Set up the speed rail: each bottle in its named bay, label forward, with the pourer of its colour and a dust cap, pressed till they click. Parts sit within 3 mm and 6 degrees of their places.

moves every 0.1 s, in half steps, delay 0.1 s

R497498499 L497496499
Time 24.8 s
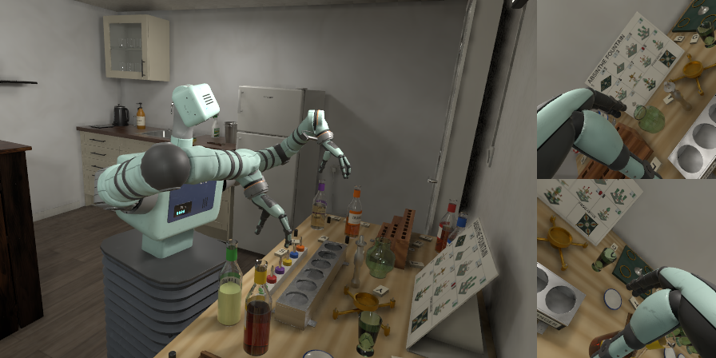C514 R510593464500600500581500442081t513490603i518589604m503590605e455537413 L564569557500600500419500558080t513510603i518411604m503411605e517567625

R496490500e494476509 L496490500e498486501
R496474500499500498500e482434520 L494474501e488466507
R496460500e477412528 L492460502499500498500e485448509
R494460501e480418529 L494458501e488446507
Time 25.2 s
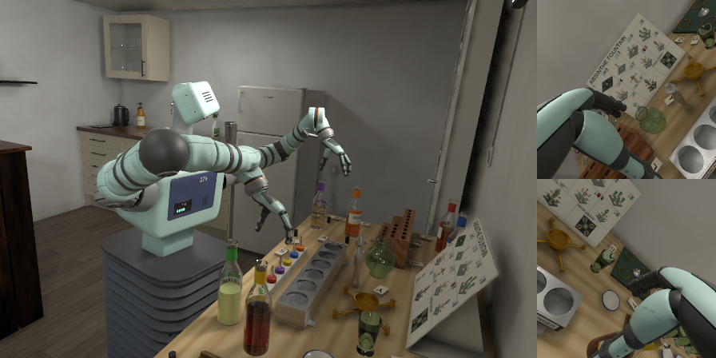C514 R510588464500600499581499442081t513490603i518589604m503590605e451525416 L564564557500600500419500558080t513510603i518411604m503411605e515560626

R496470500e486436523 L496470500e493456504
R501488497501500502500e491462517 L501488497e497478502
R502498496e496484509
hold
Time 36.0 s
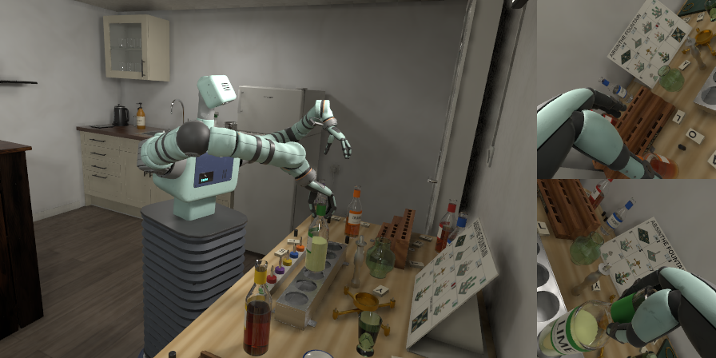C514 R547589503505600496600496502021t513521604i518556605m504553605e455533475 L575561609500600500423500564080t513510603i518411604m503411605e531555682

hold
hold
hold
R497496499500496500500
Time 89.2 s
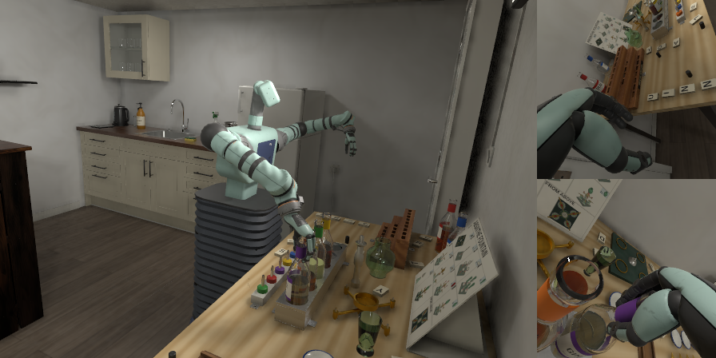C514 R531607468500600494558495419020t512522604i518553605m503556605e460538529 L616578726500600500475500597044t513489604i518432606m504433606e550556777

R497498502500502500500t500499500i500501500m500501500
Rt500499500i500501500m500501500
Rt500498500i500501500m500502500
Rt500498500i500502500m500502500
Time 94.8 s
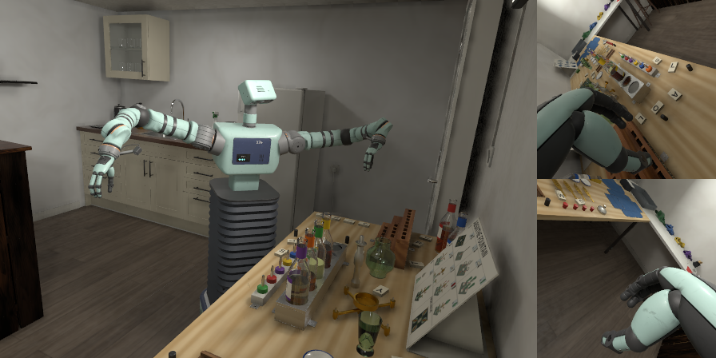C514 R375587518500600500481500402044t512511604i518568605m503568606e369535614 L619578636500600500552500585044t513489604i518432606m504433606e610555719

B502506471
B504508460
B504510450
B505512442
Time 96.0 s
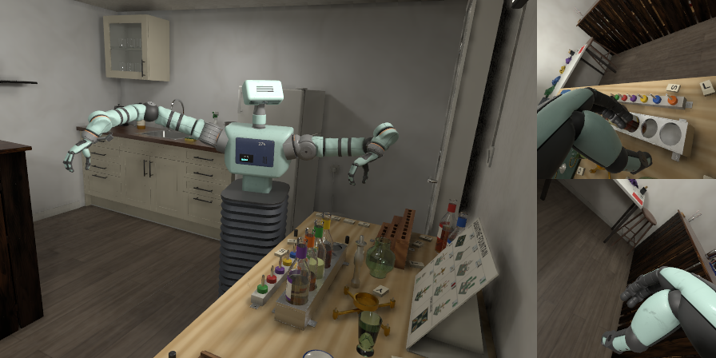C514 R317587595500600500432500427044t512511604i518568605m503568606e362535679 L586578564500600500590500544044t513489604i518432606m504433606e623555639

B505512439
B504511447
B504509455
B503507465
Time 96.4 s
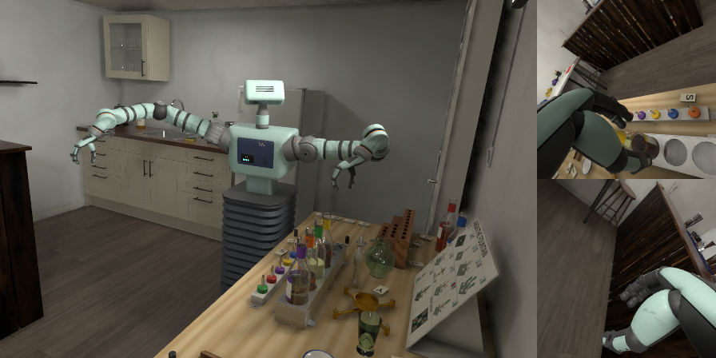C514 R308587622500600500420500439044t512511604i518568605m503568606e368535698 L569578547500600500596500529044t513489604i518432606m504433606e618555615

B502505477
B501503489
hold
hold
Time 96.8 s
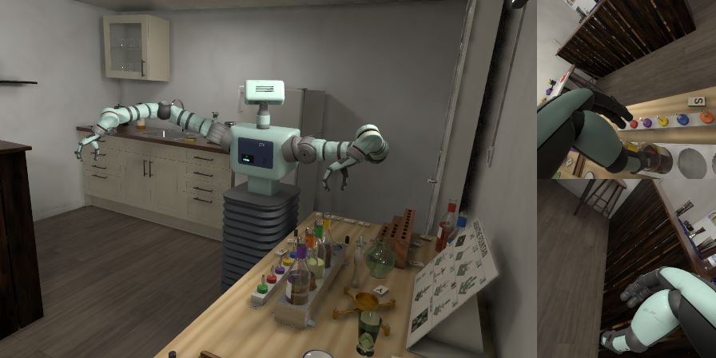C514 R307587630500600500418500443044t512511604i518568605m503568606e370535703 L564578543500600500597500524044t513489604i518432606m504433606e616556609

hold
hold
hold
L504498502
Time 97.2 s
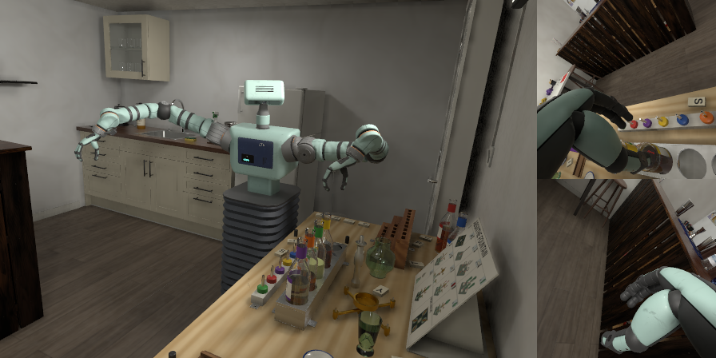C514 R307587630500600500418500443044t512511604i518568605m503568606e370535703 L564578543500600500597500524044t513489604i518432606m504433606e616555609

L513496506500494500500
L526496512500488500500
L545498520500482500500
L564498525500474500500
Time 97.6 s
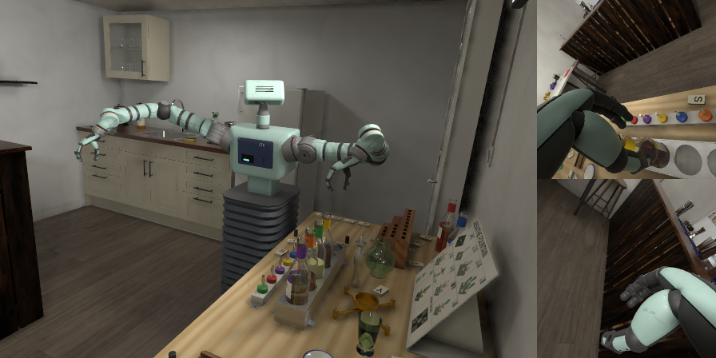C514 R307587630500600500418500443044t512511604i518568605m503568606e370535703 L570578545500600500595500532044t513489604i518432606m504433606e618560613

L578498528500466500500
L586498527500464500500
L588498526500464500500
L586498523502462499500
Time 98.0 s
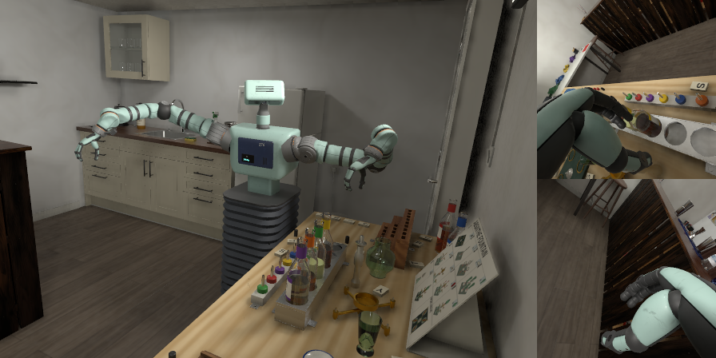C514 R307587630500600500418500443044t512511604i518568605m503568606e370535703 L588578551499600499583501556044t513489604i518432606m504433606e622569623

L589500519502462499500
L589500516501464497500
L590500514499462498500
L590500514500462500500
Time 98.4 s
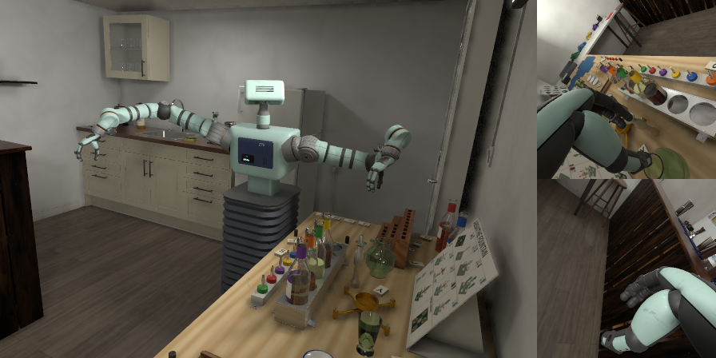C514 R307587630500600500418500443044t512511604i518568605m503568606e370535702 L607578554500600499564501577044t513489604i518432606m504433606e624573632

L591502508502462499500
L591504504501462497500
L591504499499464498500
L591504496500464500500
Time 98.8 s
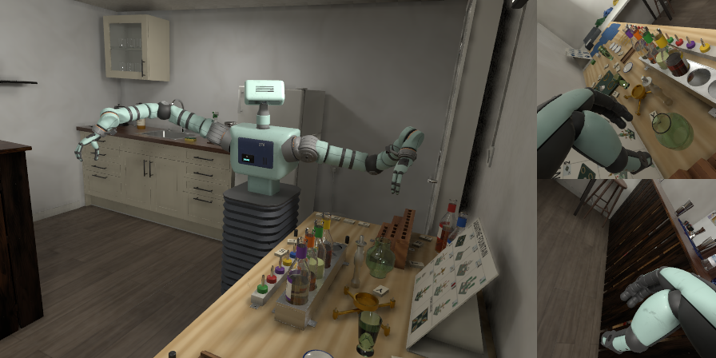C514 R307587630500600500418500443044t512511604i518568605m503568606e370535702 L627580555500600500540500592044t513489604i518432606m504433606e624574635

L589504493500462500500
L588504491499462498500e498498485
L589504488501462497500e495496477
L588506487501462497500e496488474
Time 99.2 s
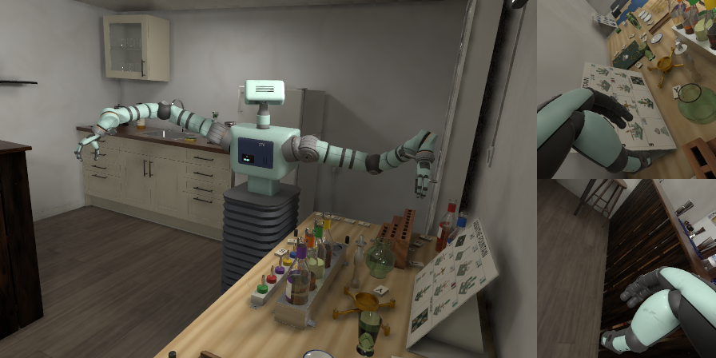C514 R307587630500600500418500443044t512511604i518568605m503568606e370535702 L649582552499600500509500600044t513489604i518432606m504433606e624572632

L588508487499462498500
L591508487499462498500
L590508490501462497500
L588510491501462497500
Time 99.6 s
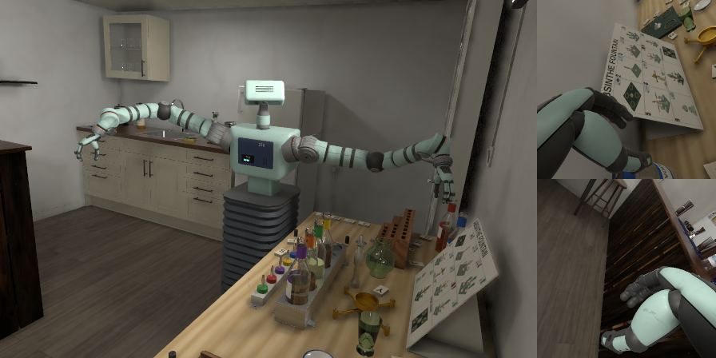C514 R307587630500600500418500443044t512511604i518568605m503568606e370535702 L666584550498600501484499599044t513489604i518432606m504433606e623567625

L583512494498464497500
L573510498498468497500
L553506503500478496500
L536502506501484497500
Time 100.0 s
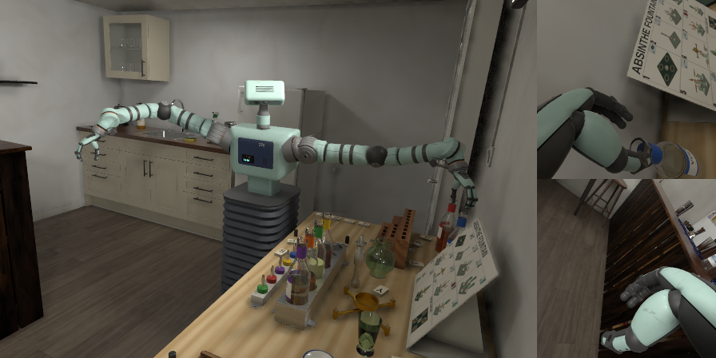C514 R307587629500600500418500443044t512511604i518568605m503568606e370535702 L681587549499600500463500593044t513489604i518432606m504433606e619559615

L520498506
hold
hold
hold
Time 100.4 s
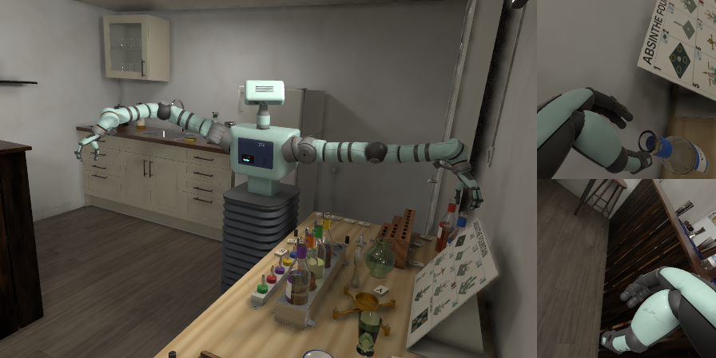C514 R307587630500600500418500443044t512511604i518568605m503568606e370535703 L683587549499600500459500591044t513489604i518432606m504433606e616556611

hold
hold
L500496500
hold
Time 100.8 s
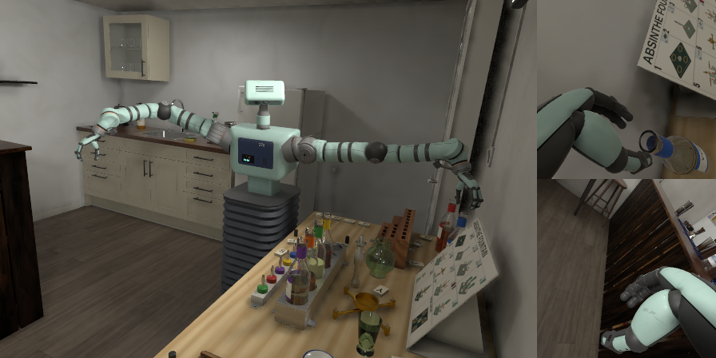C514 R307587630500600500418500443044t512511604i518568605m503568606e370535702 L683587549500600500459500591044t513489604i518432606m504433606e616555610

L500496500
Le500504504
hold
hold
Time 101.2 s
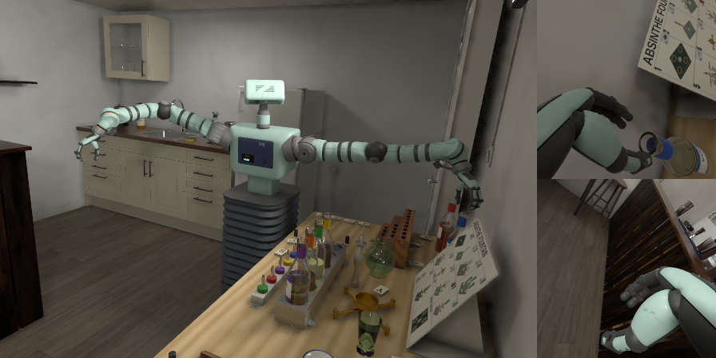C514 R307587629500600500418500443044t512511604i518568605m503568606e370534702 L683587549500600500459500591044t513489604i518432606m504433606e616555610

L500514504500500500500
L498528504
L499548503499500498500
Re502500499 L500564504e511548526
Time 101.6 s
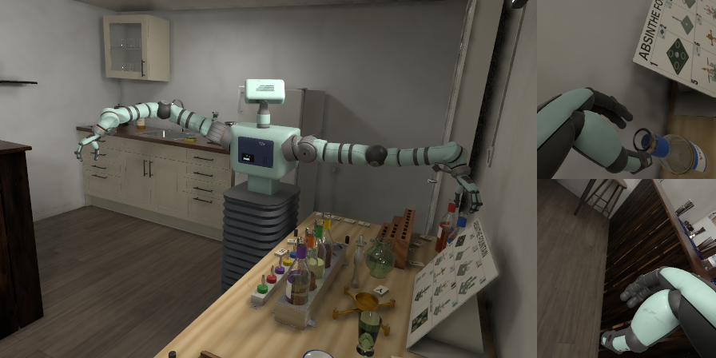C514 R307587629500600500418500443044t512511604i518568605m503568606e370534702 L683594549500600500459500591044t513489604i518432606m504433606e619563614

L500566504
L499560503t500496500i500503500m500503500
L498542501t500494500i500505500m500506500
L499528503i500505500
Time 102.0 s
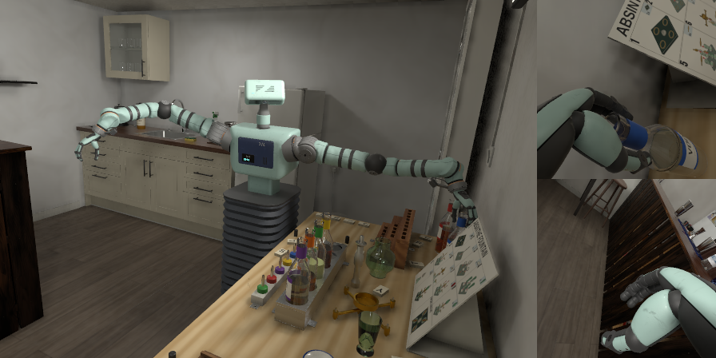C514 R307587629500600500418500443044t512511604i518568605m503568606e370534702 L683607549500600500459500591038t513486604i518435606m504435606e620571617

Lt500495500i500506500m500506500
L499500503t500496500i500506500m500506500
Lt500496500i500506500m500506500
Lt500496500i500506500m500503500
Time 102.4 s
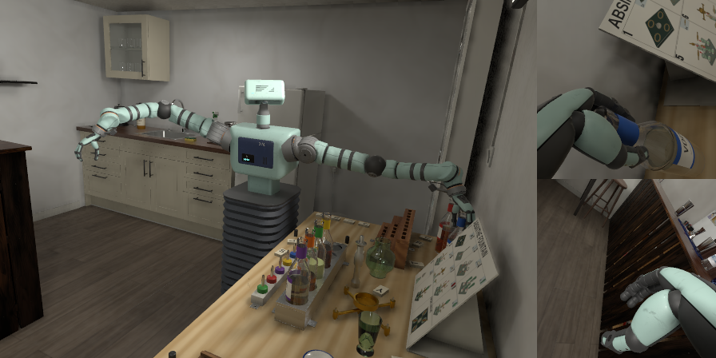C514 R307587630500600500418500443044t512511604i518568605m503568606e370534702 L683609549501600500459500591027t513481605i518441606m504442606e620572617

Lt500501500i500502500
Lt500493498i499505498m500503498
Lt501485496i499510497m500506498
Lt502479494i499513496m500507497
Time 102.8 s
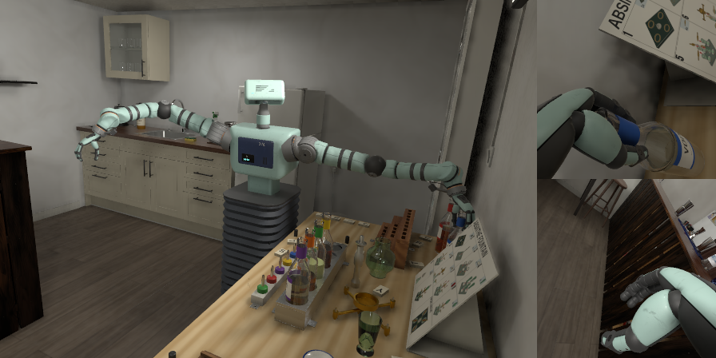C514 R307587630500600500418500443044t512511604i518568605m503568606e370534702 L683609549501600500459500591024t513480604i518443605m503443605e620572617

Lt501487497i500508498m500505499
Lm500505498
hold
L500494504i499508498
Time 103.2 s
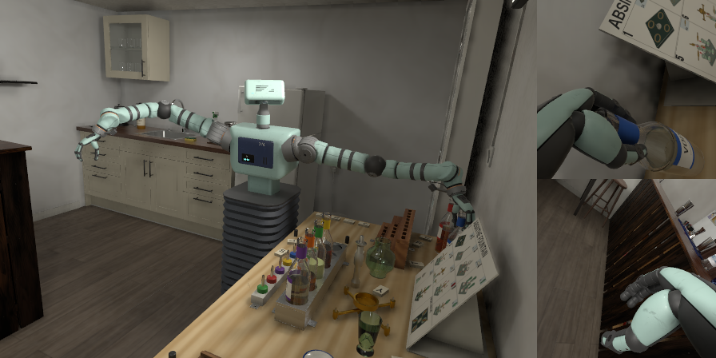C514 R307587630500600500418500443044t512511604i518568605m503568606e370534702 L683609549501600500459500591023t513479604i518444605m503443605e620572617

L500488504
L501484502
L499478503t501487497i500510498m501506499
L495464503500504500500t501485496i500511497m501507498
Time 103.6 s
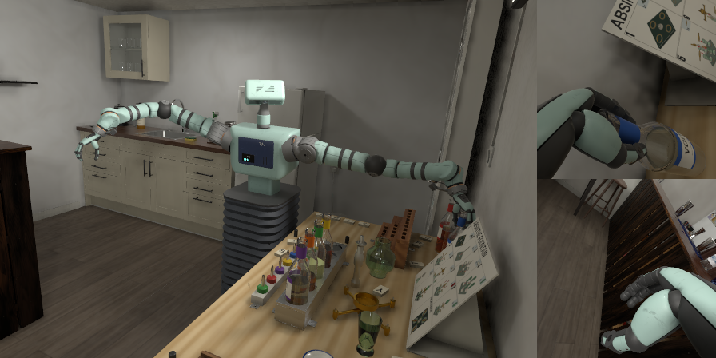C514 R308587629500600500418500443044t512511604i518568605m503568606e370534702 L684607549500600500459500591021t513479604i518445605m503444605e620571617

L490450503500506500500t501483495i499512496
L481430507500510500500t501481494i499512496m500507497
L471418510497512499500
L455412515497514499500
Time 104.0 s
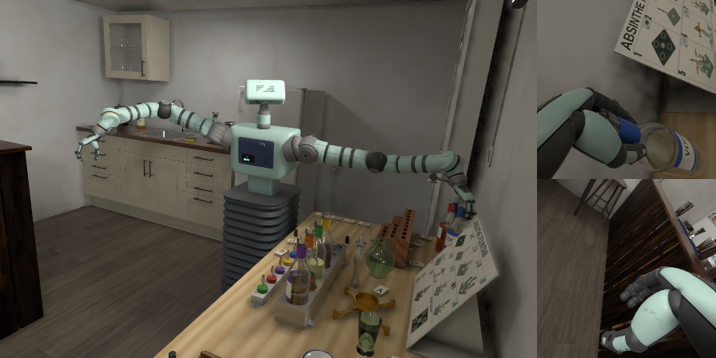C514 R307587629500600500418500443044t512511604i518568605m503568606e370534702 L680595550501600499466501594021t512478604i518445605m503445605e621567620

L440412517500516500500t502481494
L427414518500518500500
L418420519498518501500e511492545
L412432520498518501500
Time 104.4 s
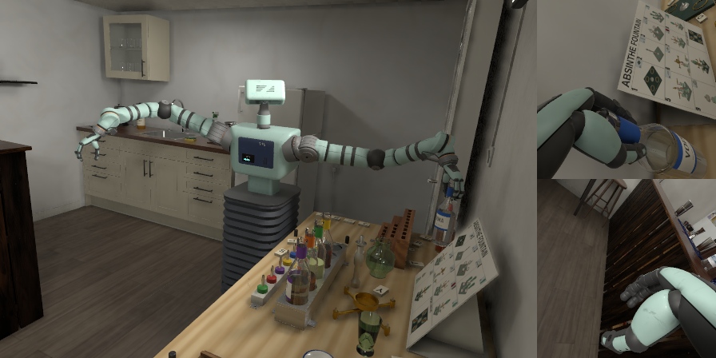C514 R307587629500600500418500443044t512511604i518568605m503568606e370534702 L666578553501600498478502597020t512478604i518445605m503444605e624566631

L407442521500518500500
L403450521498518501500
L399456519499518503500
L398464517499518503500
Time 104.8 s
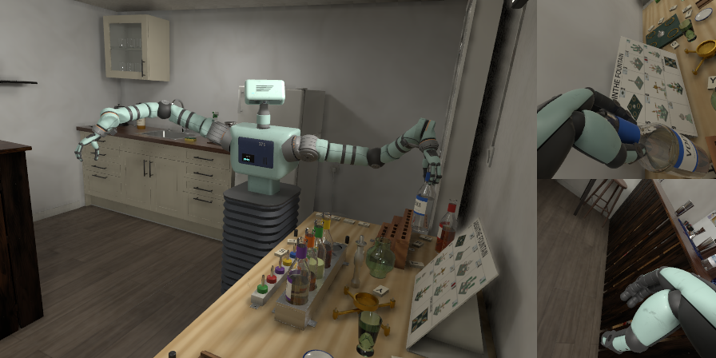C514 R307587629500600500418500443044t512511604i518568605m503568606e370534702 L645568557502600498491503600020t512478604i519445605m503445605e626566638

L395472516499518503500
L393480516499518503500
L393486513500518500500
L392496511500518500500
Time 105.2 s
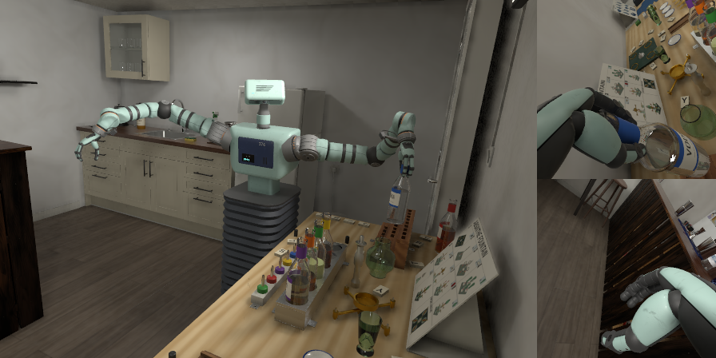C514 R307587629500600500418500443044t512511604i518568605m503568606e370534702 L622565559502600497504503600020t512478604i519445605m503445605e626565642

L394504510499518503500
L395512507499518503500
L396520506499518503500e499508491
L401530502499518503500e498514480
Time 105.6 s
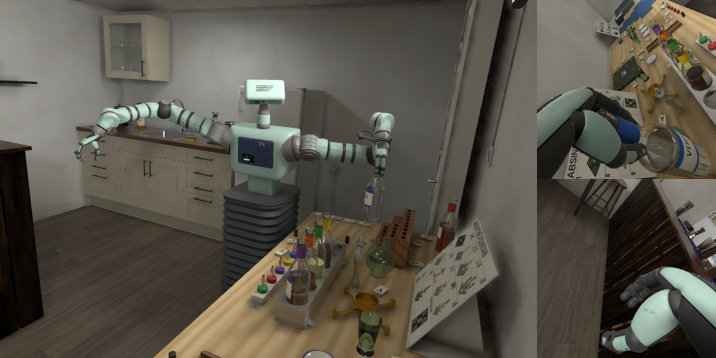C514 R307587630500600500418500443044t512511604i518568605m503568606e370534702 L599569560502600496517503598020t512478604i519445605m503445605e626565642

Re500502500 L405538497498518501500e498512480
L411546495498518501500
L420552495498518501500
L437550492498516501500
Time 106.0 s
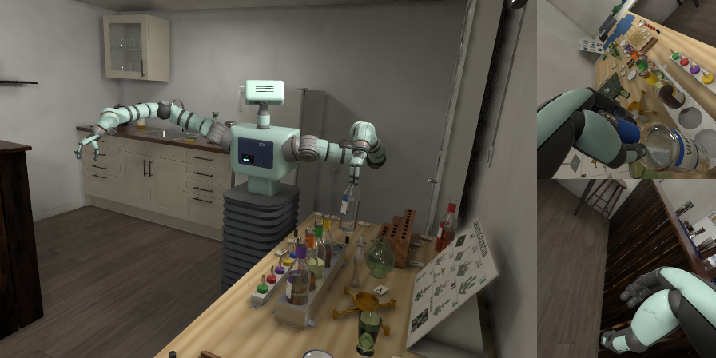C514 R307587629500600500418500443044t512511604i518568605m503568606e370534702 L578582559503600495532504595020t512478604i519445605m503445605e625567637

L454544493499512503500
L471532494499508503500
L481518495498506501500
L490506499
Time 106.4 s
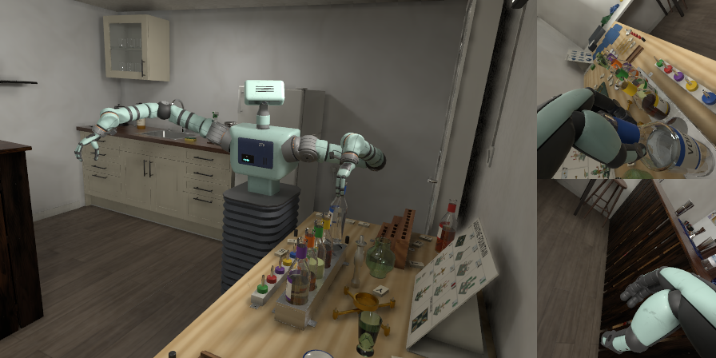C514 R307587629500600500418500443044t512511604i518568605m503568606e370534702 L572589557502600495537504593020t512478604i519445605m503445605e625569635

hold
hold
hold
L501496502500496500500
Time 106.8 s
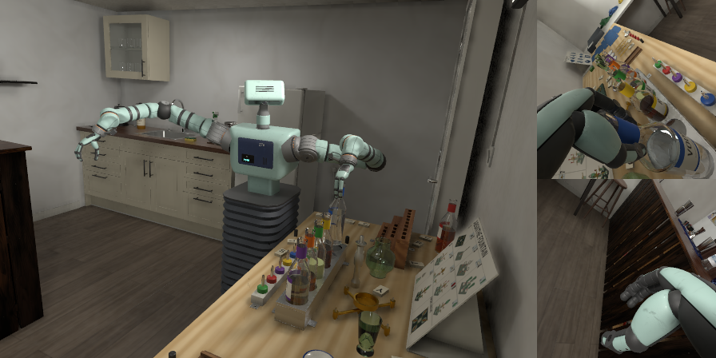C514 R307587630500600500418500443044t512511604i518568605m503568606e370534702 L572589557502600495537504593020t512478604i519445605m503445605e625570635

L500502500500492500500
L500508500500490500500
L499512503500492500500
L499516503500494500500
